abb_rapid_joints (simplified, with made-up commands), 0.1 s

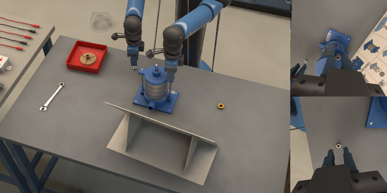R joints -13 -9 91 0 -82 -90, 364 -152 62, 0 0 -100, 97 23 0, 26. L joints -20 15 85 0 -101 121, 502 61 187, 0 0 -100, 98 19 0, 21. Torso joints 845. Base. Camera 1539 324 1426, -57 -21 -79, -32 95 -1
T_ROB_R: MoveAbsJ [-12.7,-8.8,91.1,-0.1,-82.4,-90.3], v10, fine, tool0;
T_ROB_R: g_MoveTo 26.3;
T_ROB_L: MoveAbsJ [-20.0,15.2,85.4,0.2,-100.6,121.0], v10, fine, tool0;
T_ROB_L: g_MoveTo 21.0;
Set_torso [845.0];
Set_base [0.0,0.0,0.0];

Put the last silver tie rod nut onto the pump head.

T_ROB_L: MoveAbsJ [-20.0,14.9,85.7,0.2,-100.6,131.7], v20, fine, tool0;
T_ROB_L: g_MoveTo 0.0;
Set_base [0.1,0.1,0.0];
